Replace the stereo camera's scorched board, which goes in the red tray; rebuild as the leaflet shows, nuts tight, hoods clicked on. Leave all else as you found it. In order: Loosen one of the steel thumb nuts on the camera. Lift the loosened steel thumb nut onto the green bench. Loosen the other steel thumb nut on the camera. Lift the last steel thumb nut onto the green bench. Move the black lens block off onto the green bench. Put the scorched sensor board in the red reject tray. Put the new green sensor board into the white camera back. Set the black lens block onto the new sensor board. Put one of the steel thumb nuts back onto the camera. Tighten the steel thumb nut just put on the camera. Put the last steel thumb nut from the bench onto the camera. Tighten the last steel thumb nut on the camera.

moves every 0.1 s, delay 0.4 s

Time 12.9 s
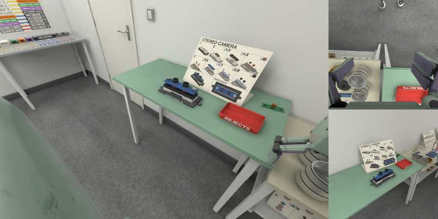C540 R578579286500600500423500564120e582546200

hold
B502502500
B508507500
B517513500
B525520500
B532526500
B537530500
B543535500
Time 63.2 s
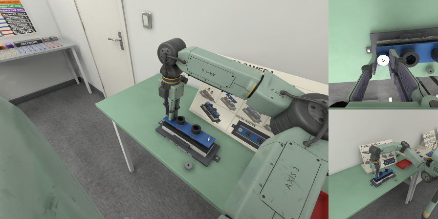C540 R506597359500600500576500435025e574554302

R501501499499441500500e499496499
R501500499499441499500
R501500499500441499500e500498499
R501501499500439500500e501499499
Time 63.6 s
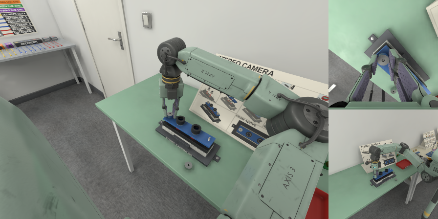C540 R506597359500600501595500530025e574557303

R501501499500440500500e500500500
R501501500499441499500e500500500
R501501500499441499500e499503502
R501500500500441499500e500498499
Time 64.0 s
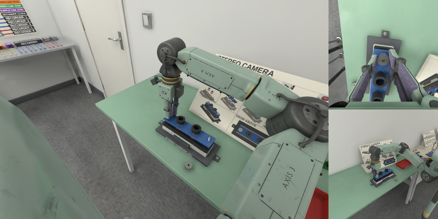C540 R506597359500600500547500588025e574556303

R501500500500440500500e500500500
R501500500500441500500e500498499
R501501500500440500500e500500500
R501501500500439499500e499500501
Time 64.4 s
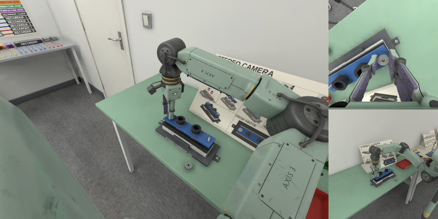C540 R506597359500600500450500587025e574556303

R501500501500439499500e499500501
R501500501500439499500
R500500501500445500500
R500500501500466500500
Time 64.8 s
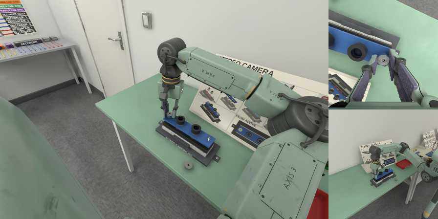C540 R506597359500600500404499527025e574556303

hold
hold
hold
R500501500500525500507
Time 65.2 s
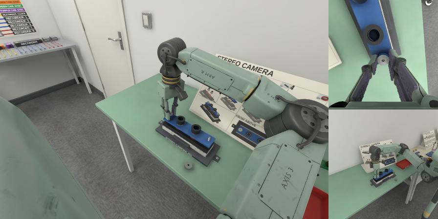C540 R506596359500600500418500442025e574559304

R500501500500550500500e500482493
R500500500500559500500
R500499500500560500500
R500500500500561500500
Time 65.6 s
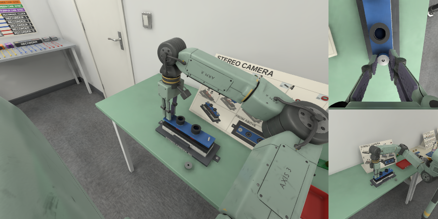C540 R506596359500600500425500434025e574560305

R500500500500561500500
R500500500501559500500e499490495
R500500500501559500500e499495497
R500500500500559501500e500501500
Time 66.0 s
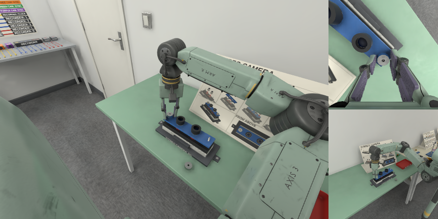C540 R506597359500600500402500520032e574550301

R500499500500558501500e500500500
R500500500500558500500e501504502
R500500500500560500500
R500500500500560500500e500500500
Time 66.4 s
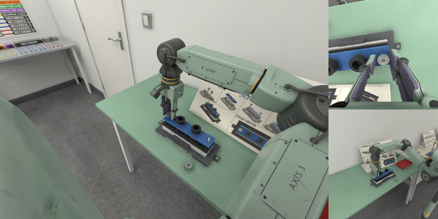C540 R506597359500600500455500589032e573547299

R500500500500561500500e500499499
R500500500500560500500e501503501
R500500500500560500500e500498499
R500500500501560500500e500501500
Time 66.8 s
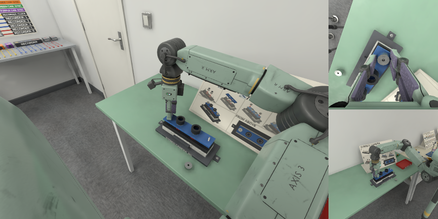C540 R506597359500600500530500595032e573547299

R500500500500559500500e500501500
R500500500500560500500e501503501
R500500500500559500500e500499500
R500500500500560500500e500500500
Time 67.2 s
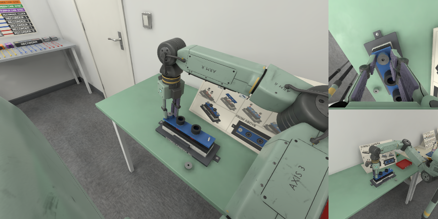C540 R506597359500600500594500535032e573547299

R500500500500561500500e500499500
R500500500500560500500e500500500
R500500500500551500490
R500500500500511500500e500503501
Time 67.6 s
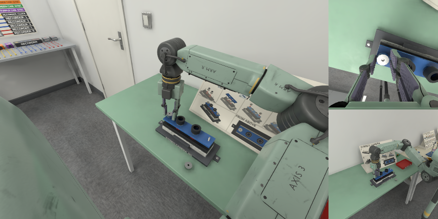C540 R506597359500600500587500450032e573547299

R500499500500466500500
R500500500500443500500
R500500499500440500500
R500500499500439499500
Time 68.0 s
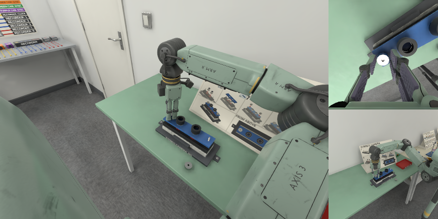C540 R506597359500600500519500402031e573546299

R500500499499439499500e501509504
R501500499499440500500e501505502
R501500499499441500500e500500500
R501500499500440499500e500500500
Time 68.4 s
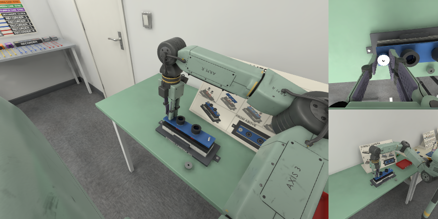C540 R506596359500600501575501434025e574553302

R501500499500441499500e501502500
R501500500500439499500e500498499
R501500500499440499500
R501500500499439499500e500498499
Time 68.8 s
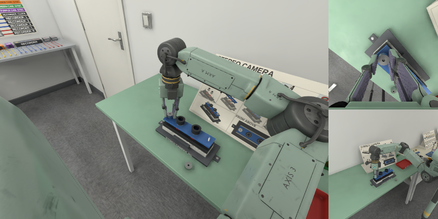C540 R506597359500600500598500519025e574555303

R501500500500439500500
R501500500500440500500e501498498
R501500501500441500500e500498499
R501500501500440500500e500499500
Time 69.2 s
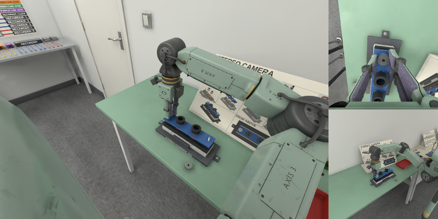C540 R506596359500600500547500588025e574556304

R501500501500441500500e500499500
R501500501500440499500e500502501
R500500501500441499500e499498500
R500500501500440500500
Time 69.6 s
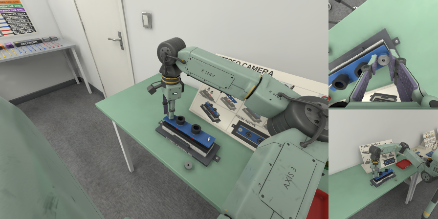C540 R506596359500600500460500591025e574556303

R500500501500440500500e500498499
R500500500500440500500e500498499
R500500500500443500500
R500500500500465500500
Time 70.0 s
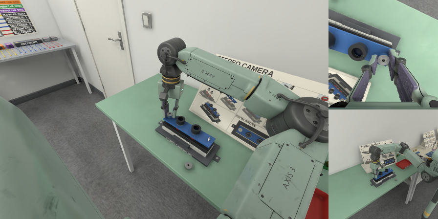C540 R506596359500600500404500527025e574556303

R500500500500487500500
hold
hold
R500500500500525500510
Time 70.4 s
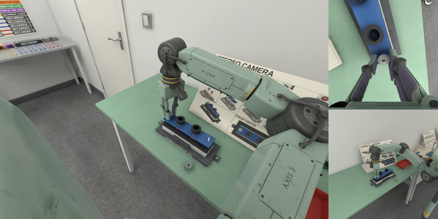C540 R506596359500600500422500437025e574558304

R499500500500550500507
R500500500500559500500
R500500500500560500500
R500500500500560500500e498478490
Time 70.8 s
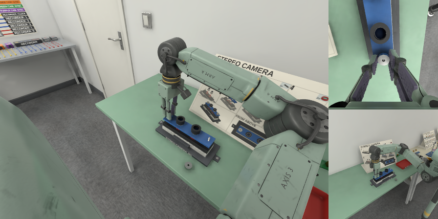C540 R506596359500600500425500434025e574558304

R500500500500560500500e498481491
R501500500500561500500e500493496
R500500500500560500500e500499499
R500500500501559500500e501501500
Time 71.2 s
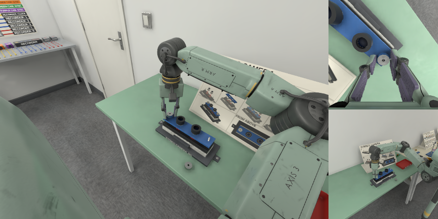C540 R506597359500600500400500508032e574552301

R500500500501559500500e501504501
R500500500500560500500e501501500
R500500500500560501500e500501500
R499500500500559500500e500499499
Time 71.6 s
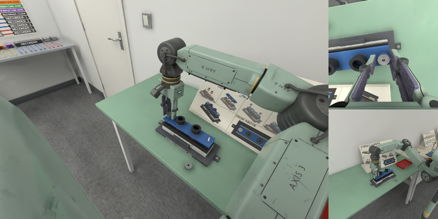C540 R506596359500600500445500584032e573547299

R500500500500560500500e500500500
R500500500500560500500e500498499
R500500500501559500500e501501500
R500500500500559500500e500499499
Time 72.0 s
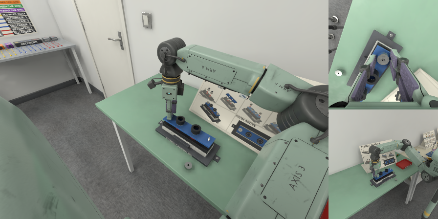C540 R506596359500600500531500595032e573547299

R500500500500559500500e500503502
R500500500500561500500e500499500
R500500500500561500500e500501501
R500500500500559500500e499497499
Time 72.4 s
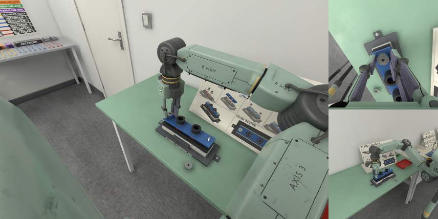C540 R506596359500600500594500535032e573547299

R500500500501559500500e500501500
R500500500501559500500e500498499
R500500500500551500489e501504502
R500500500500510500500e502514506
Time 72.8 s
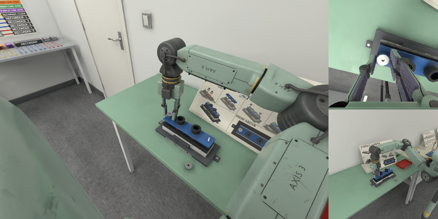C540 R506597359500600500579500439032e573547299

R500500500500465500500
R500500500499444500500
R500500500499440500500
R500500500500441500500e501506502
